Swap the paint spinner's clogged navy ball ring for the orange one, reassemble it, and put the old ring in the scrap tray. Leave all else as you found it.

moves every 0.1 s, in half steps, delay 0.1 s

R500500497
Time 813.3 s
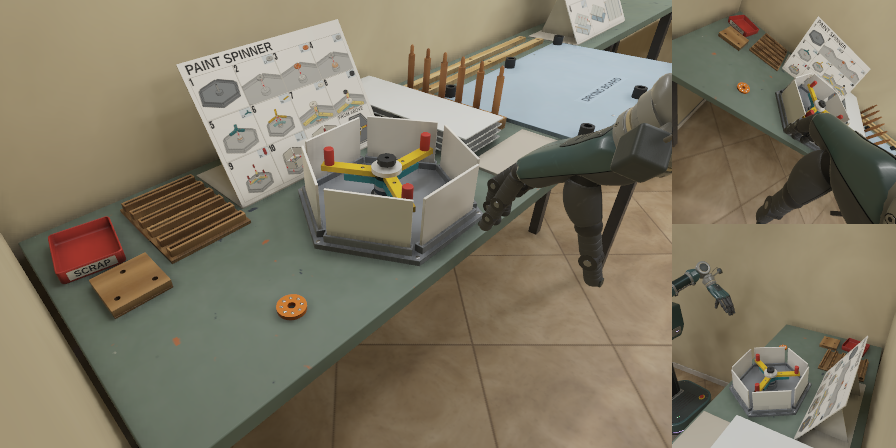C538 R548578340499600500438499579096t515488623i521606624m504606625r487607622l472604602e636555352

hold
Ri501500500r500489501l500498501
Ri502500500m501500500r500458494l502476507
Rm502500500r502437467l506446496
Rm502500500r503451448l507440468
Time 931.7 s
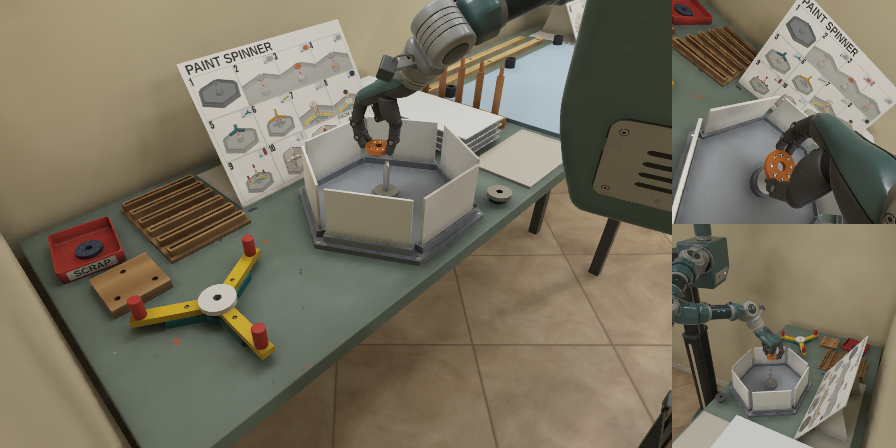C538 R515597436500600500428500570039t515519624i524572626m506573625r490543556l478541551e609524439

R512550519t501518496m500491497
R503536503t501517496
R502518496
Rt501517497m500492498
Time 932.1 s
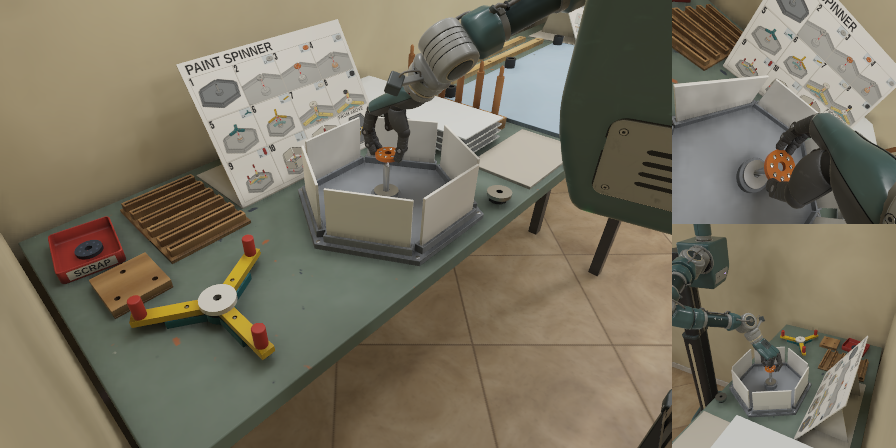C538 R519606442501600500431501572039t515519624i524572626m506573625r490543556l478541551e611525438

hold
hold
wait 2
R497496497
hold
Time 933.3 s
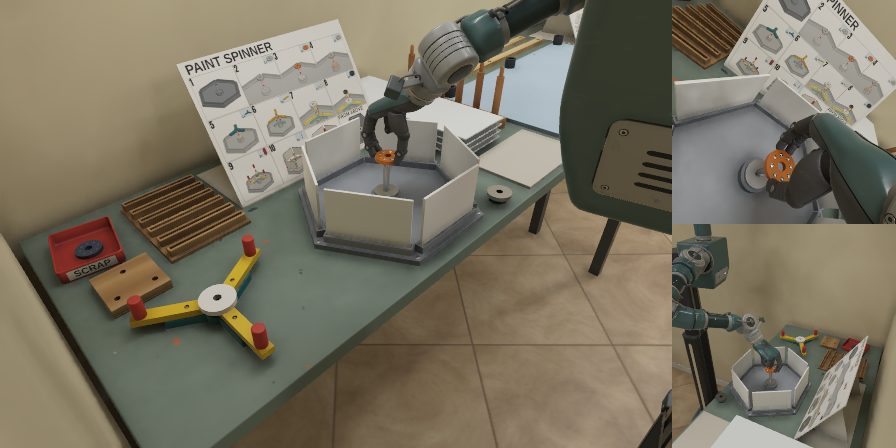C538 R519606442500600500431500572039t516519624i524571625m506573625r490543556l478541551e611525438

R499506496
R500508497
R500510497
R500510497
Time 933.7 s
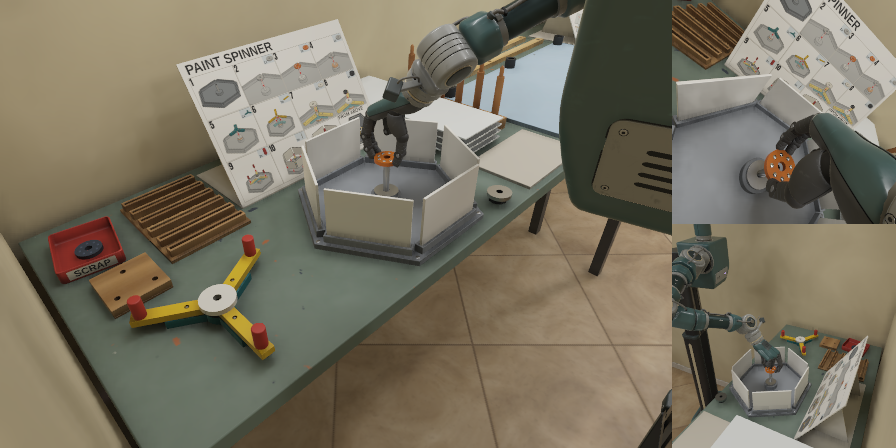C538 R518607442500600500431500572039t516519624i524571625m506573625r490543556l478541551e610526439

R500510497
R502508496
R502506496
hold
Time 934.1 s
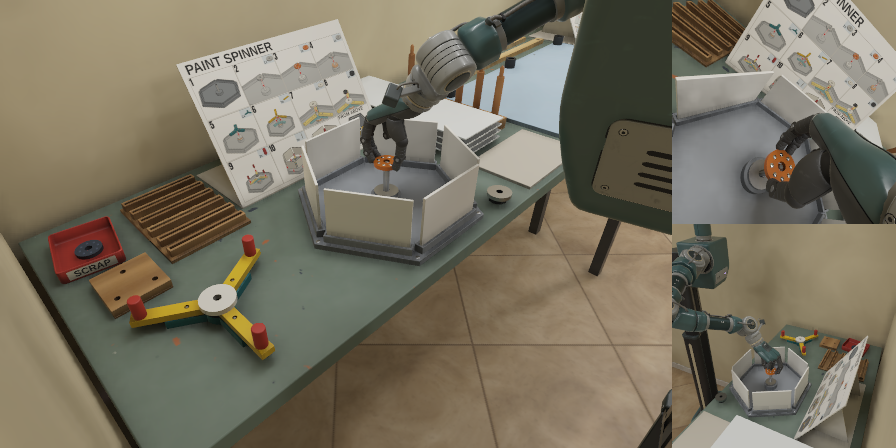C538 R518609442500600500431500572039t516519624i524571625m506573625r490543556l478541551e609527439

R500500497
hold
hold
R500514497
R500528497
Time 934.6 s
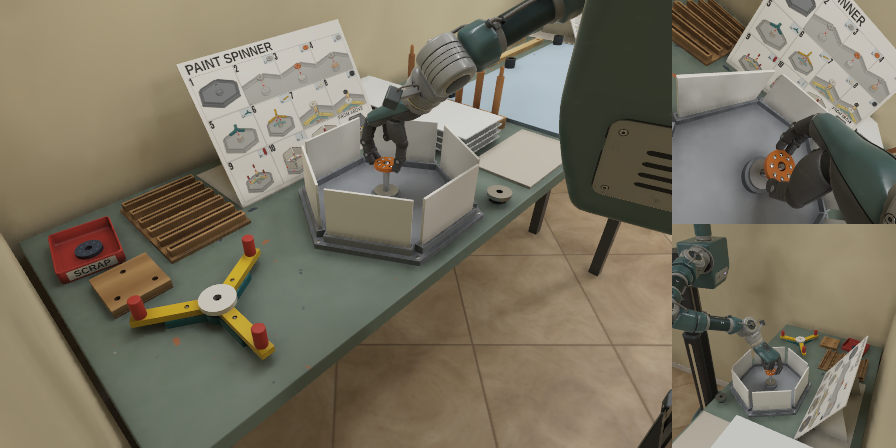C538 R518610442500600500431500572039t516519624i524571625m506573625r490543556l478541551e609527439

R502540496e486512502
R502542496e486512502
R500538497
R502530496
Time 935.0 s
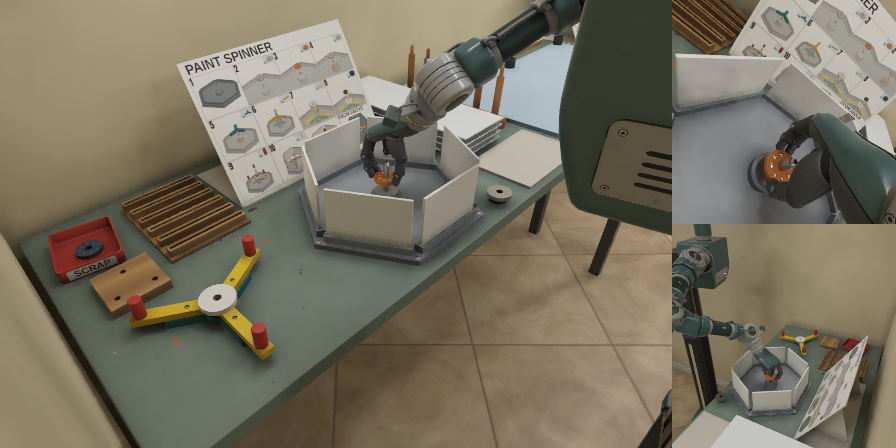C538 R518619442500600500431500572039t516519624i524572625m506573625r490543556l478541551e607529439

R500522497
R500514497
R500506497
hold
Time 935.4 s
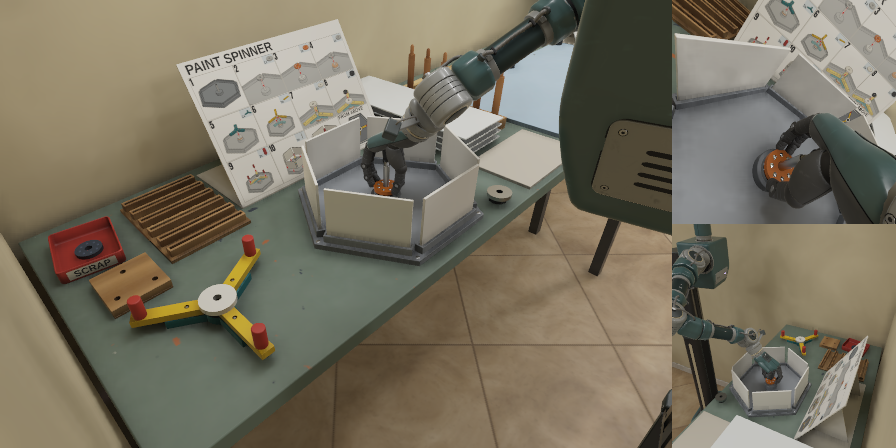C538 R518623442500600500430500572039t516519624i524572625m506573625r490543556l478541551e605532439

hold
R500500497500502500500t500509499i500496499m500496499
R500500497500504500500t500499500i500499500m500499500
R500498497500506500500i500501500m500501500
R502494496t500499500i500502500m500502500
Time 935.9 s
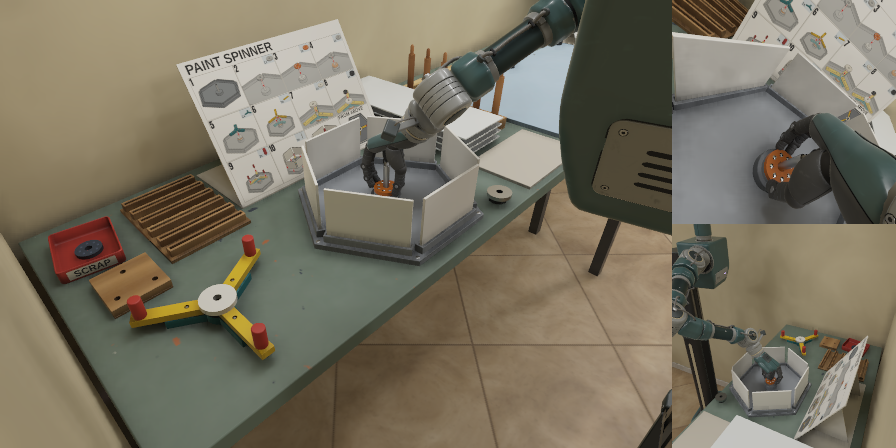C538 R518623442500600500432500573041t515517625i524572626m506574626r490543556l478541551e605532439

R502478496t500499500i500503500m500503500
R501456499500502500500t500498500i500503500m500503500
R501426499500508500500t500493500i500509500m500507500r500500503l500499502
R501404499501514501500t500492500i500510500m500508500r500499504l500498505
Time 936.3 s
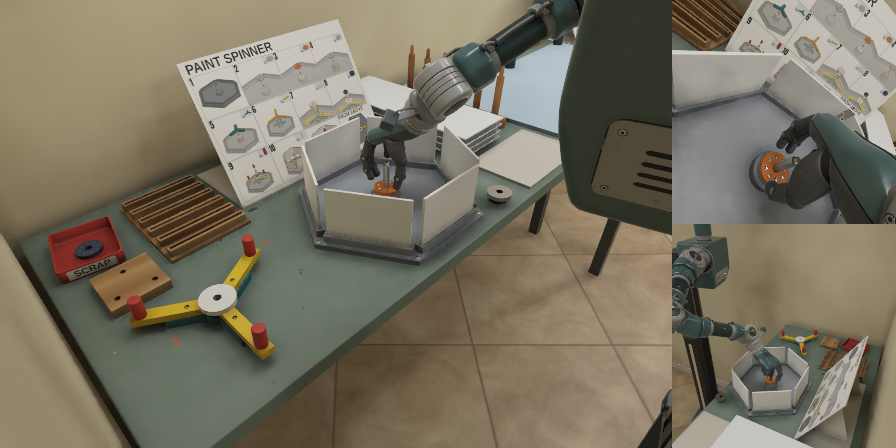C538 R518617442500600500434500575047t515515625i524576626m506578626r490543556l478541551e606531439

R514398498500518500500r500498507
R534408498501520499500t500498500
R567440498501520499500r500501503l501500502
R593472497500520500500r500500502
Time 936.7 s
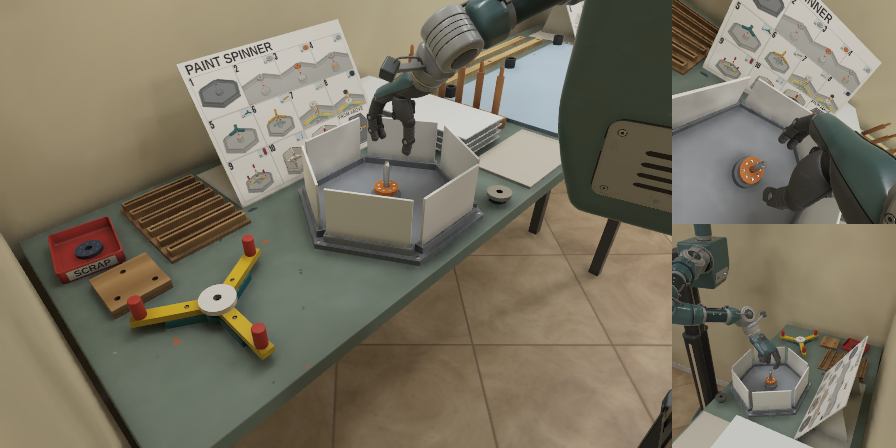C538 R523598442500600500444500583061t515509625i524585626m506585626r490541563l478539556e612523438

R608492500499520499500r500500502l500500502
R610498500499522499500l500500502
R608500497500522500500r500499501
R608500497500520500500r500499501e567438445
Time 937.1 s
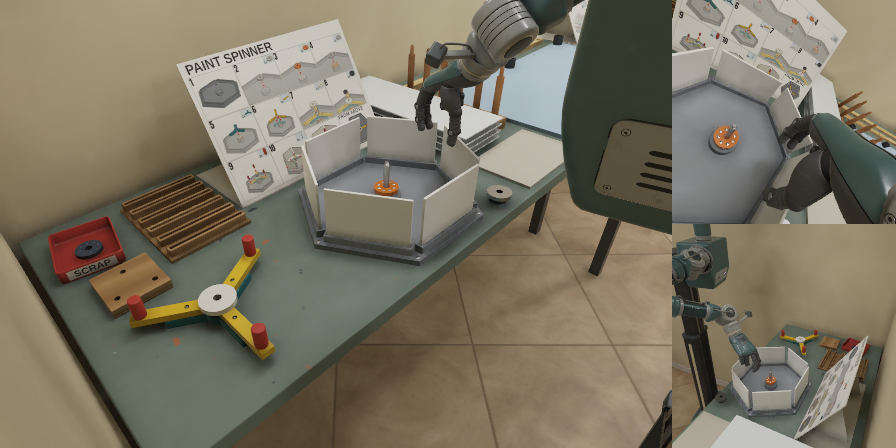C538 R545596442500600500457500590061t515509625i524585626m506585626r490541565l478539559e627512431

R606500499500520500500e562442441
R605504500500522500500
R595524498499522499500
R575546498499522499500
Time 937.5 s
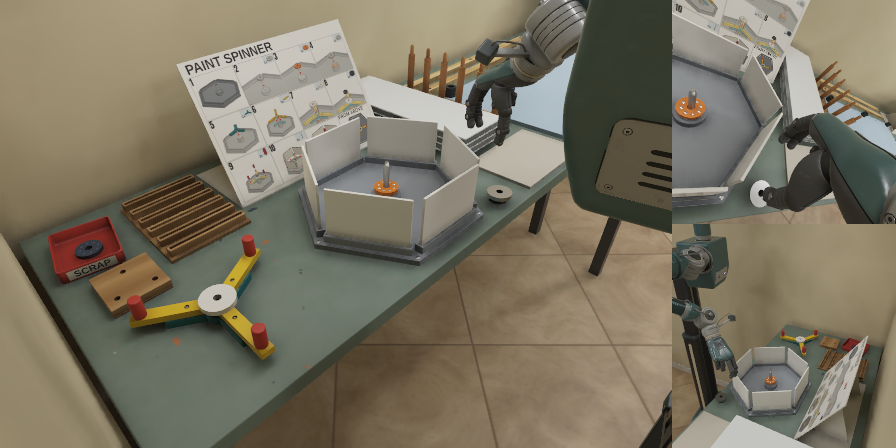C538 R567597443500600500471500596061t515509625i524585626m506585626r490540566l478539559e640500420

R542570498499522499500
R516586499500520497500
R500592500501518499500
R497586500501516499500
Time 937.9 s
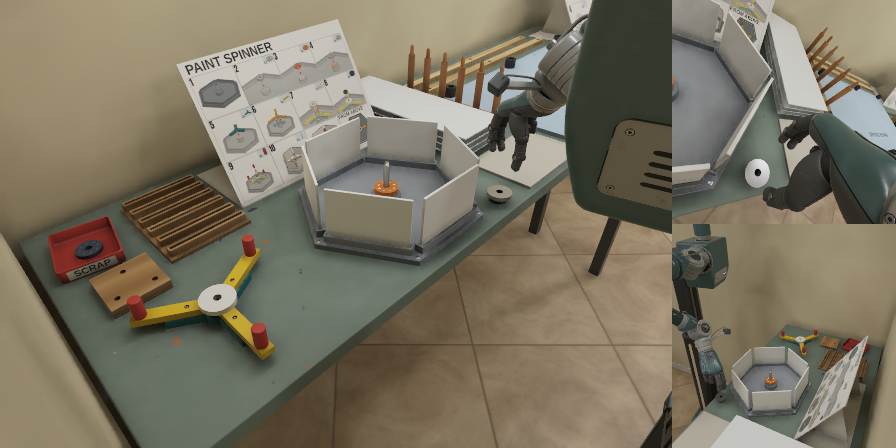C538 R575612442500600500485500599061t515509625i524585626m506585626r490540566l478539559e637503422

R497568497500512500500
R499550496500508500500
R502526496
R500508497
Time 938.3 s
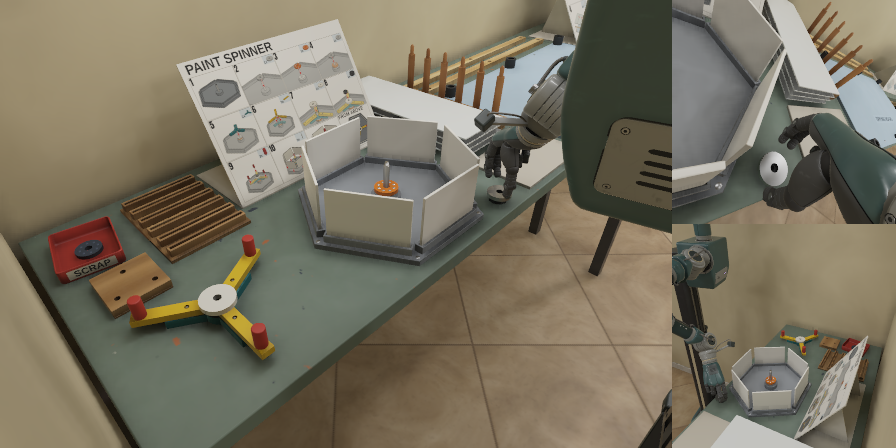C538 R575625443500600500493500600061t515509625i524585626m506585626r490540566l478539559e628513430

hold
hold
R499506499
R499516499
R499520499
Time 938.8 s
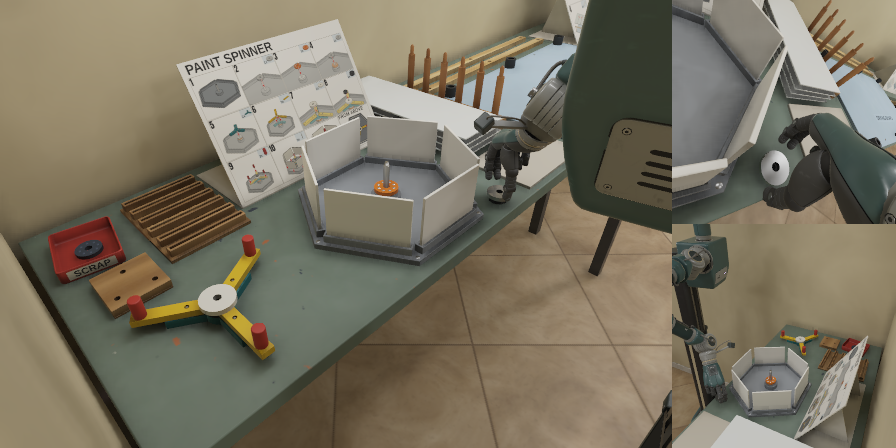C538 R575626443500600500493500600061t515509625i524585626m506585626r490540566l478539559e627514431

R499518499
hold
R500504497
hold
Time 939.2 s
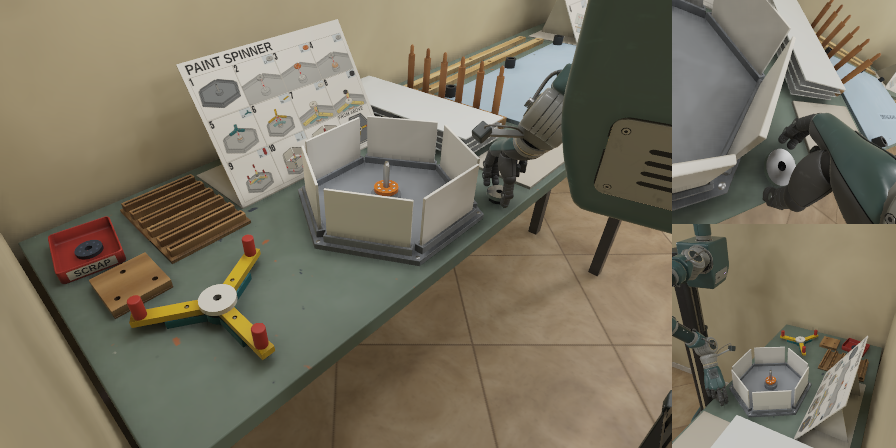C538 R574629443500600500493500600061t515509625i524585626m506585626r490540566l478539559e625517432

hold
Rt500502500i500498500m500497500
Rt500504500i500495500m500495500
Rt500504500m500495500
Rt500504500i500495500m500494500
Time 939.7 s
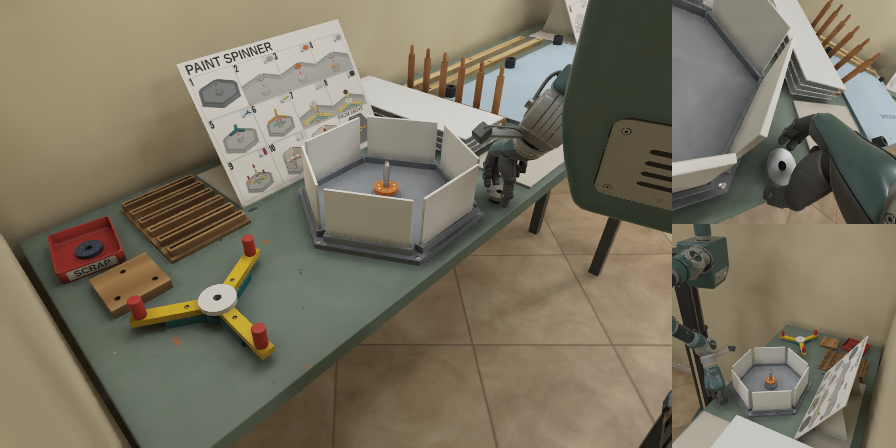C538 R575630443500600500493500600055t515511625i524582626m506581626r490540566l478539559e625517432

Rt500504500i500495500m500494500
Rt500504500i500495500m500494500
Rt500504500i500494500m500494500
Rt499504500i500494500m500494500
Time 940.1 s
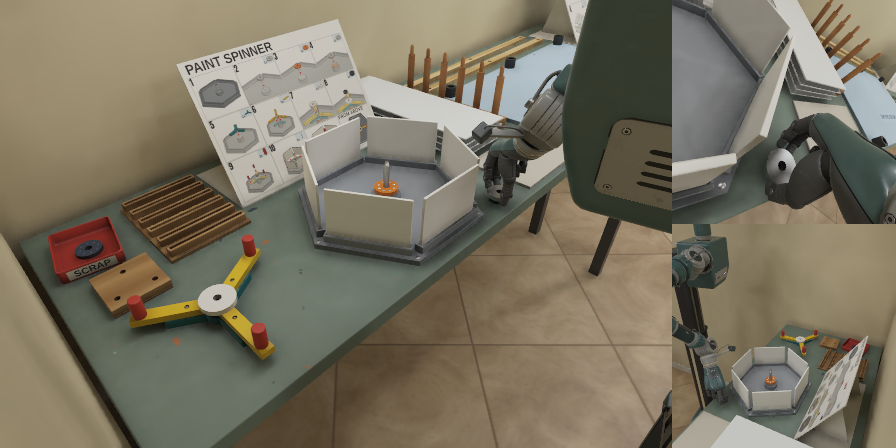C538 R575630443500600500493500600044t516516625i524575626m506574626r490540566l478539559e625517432

Rt499499500i500494500m500499500
Ri500494500m500500499
Ri499494500
Rt501511499i499497499m500494499r500500499
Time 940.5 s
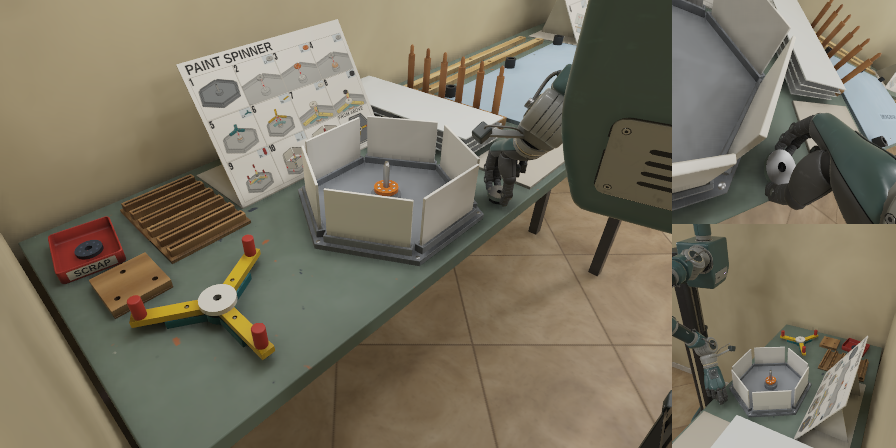C538 R575630443500600500493500600042t515514625i524569626m506572625r490540566l478539559e625517432

Rt502519497i499495498m500491498r500500497l501500497
Rt501514498i499497499m500494499
Rt501514498i499495499m500493498r500500497
Rt501516497i499493498m500492497r500500497l500500498
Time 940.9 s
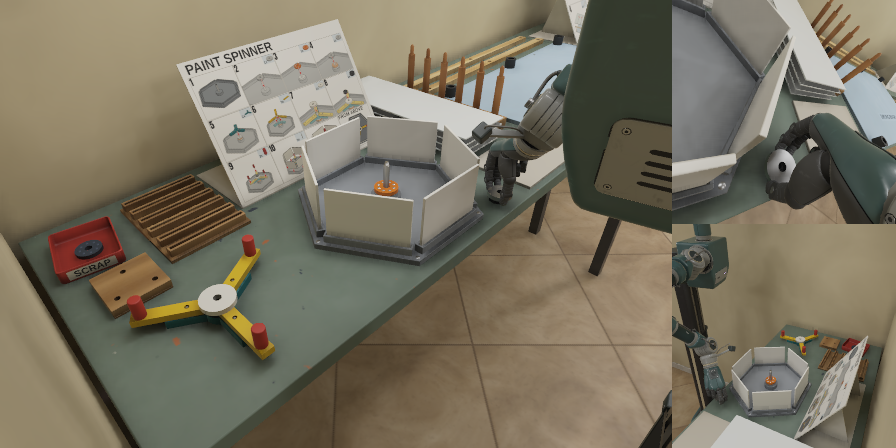C538 R575630443500600500493500600038t515517625i524569626m506571626r490540563l479539557e625517432

Rt501517497i499492498m500491497r500500497l500500498
Rt501518497r500500497l500501498
Rm500491497r500500497l501501498
Rt501519496i499492498m500490497r500501497l500501498
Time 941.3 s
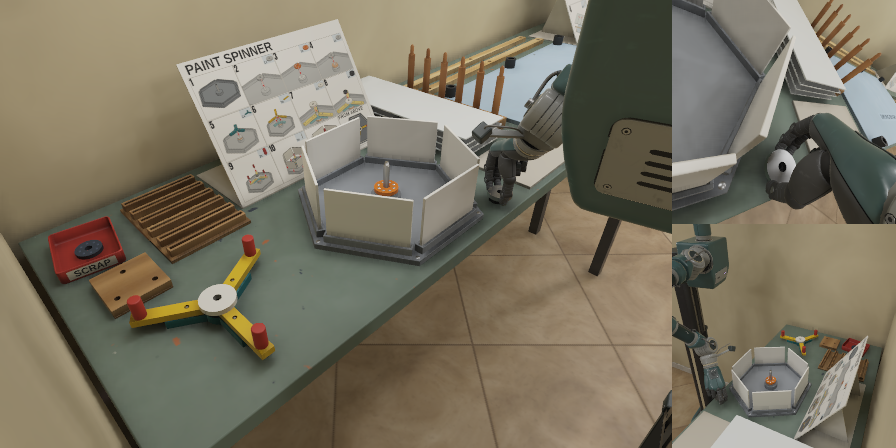C538 R575630443500600500493500600038t515517625i524569625m506571625r490540560l479540554e625517432

Rl500501498
R500496497t501520496
R500482497500498500500i499491498r499501499l500501499
R499462499500496500500t501520496
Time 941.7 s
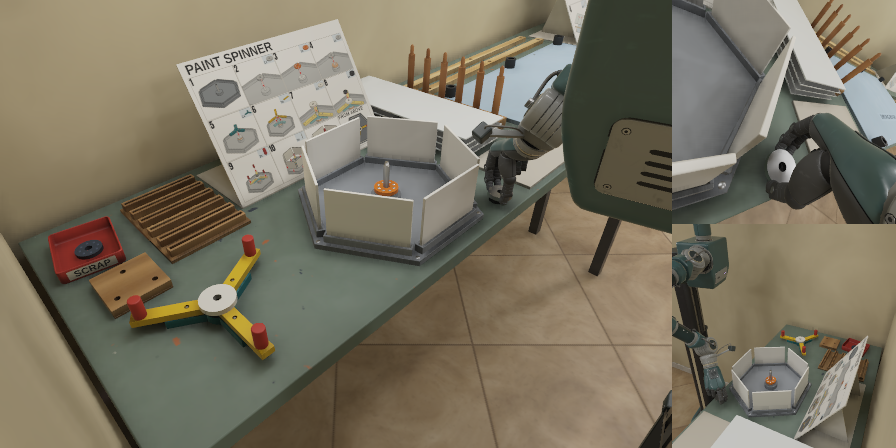C538 R575629443500600500493500600038t515517624i524569625m507571625r490541557l479541552e625517432

R499434499500488500500t501521496m499489496r500501499
R499410499500482500500t501522495i499490497m499488496r500502499
R500394497500476500500t502524495e564426440
R494392497501474501500e563428432
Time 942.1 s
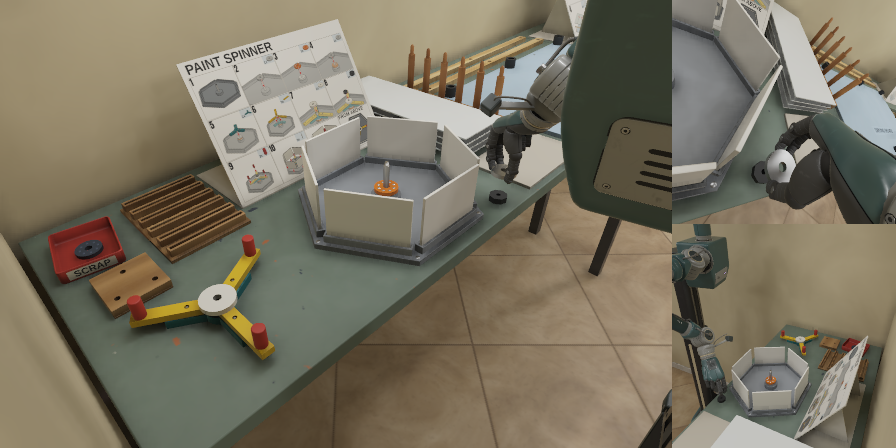C538 R575615443500600500484500599037t515517624i524568625m506571625r490542556l478542551e633508427

R472404496501470501500
R442422497501468501500
R411454499500470500500
R394484499500474500500
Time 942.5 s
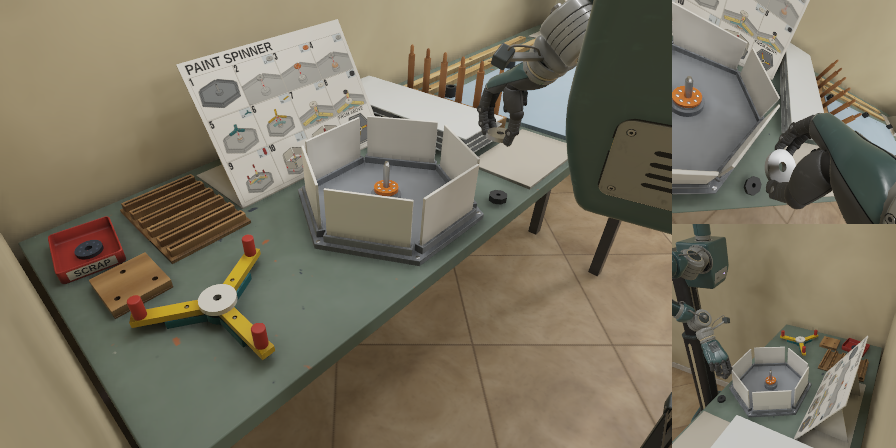C538 R567596443500600500464500593037t515518624i525568625m506571625r490543556l478542551e641497417

R387500500500474500500
R387500500500474500500
R387498497500474500500
R387498494501474501500
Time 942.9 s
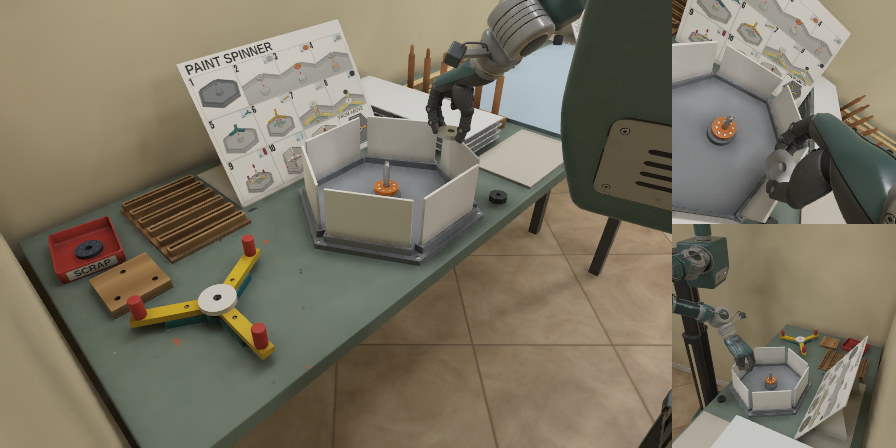C538 R544596443501600500447501585037t515518624i525568625m506571625r490543556l478542551e632507428

R388500496501476501500
R395508497501476501500
R422530496500482500500
R455548496501490501500
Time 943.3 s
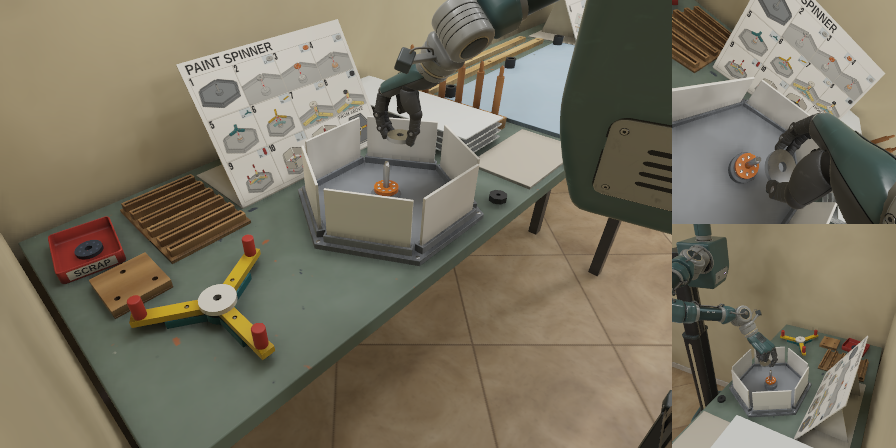C538 R521598443501600500433500574037t515518624i525568625m506571625r490543556l478542551e617520436

R485550495501496501500
R499536496
R502516496
hold
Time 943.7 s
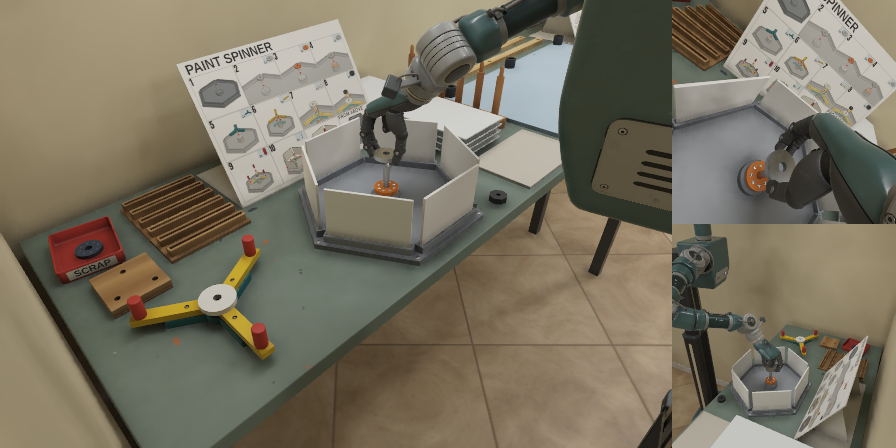C538 R518606442500600500431500572037t515518624i525568625m506571625r490543556l478542551e611526438

Ri498490498m500487496
hold
hold
R502500496
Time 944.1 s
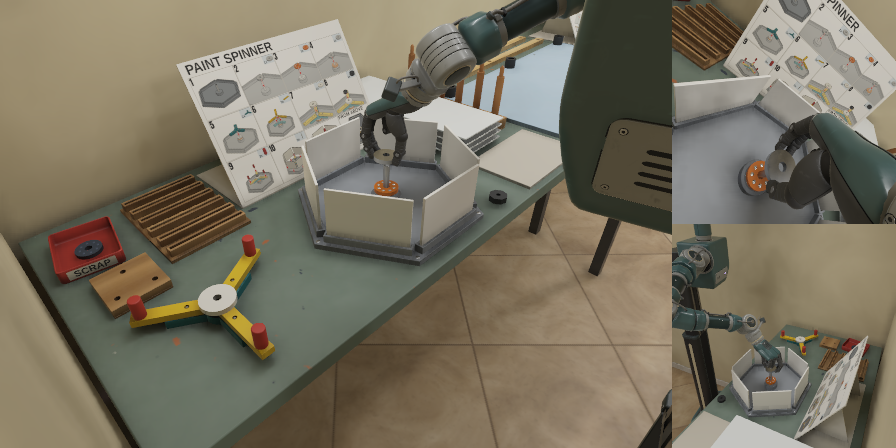C538 R518607442500600501431500572037t515518624i524568625m506571625r490543556l478542551e610526438

R500502494
R500506494
R500508497
R500508497
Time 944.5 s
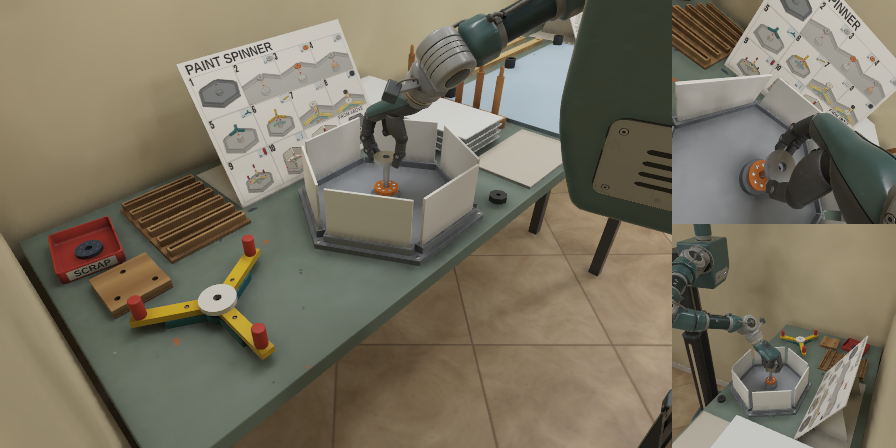C538 R518608442500600500431500572037t515518624i524568625m506571625r490543556l478542551e610527438

R500506497
R502506496
R502506496
R500508497
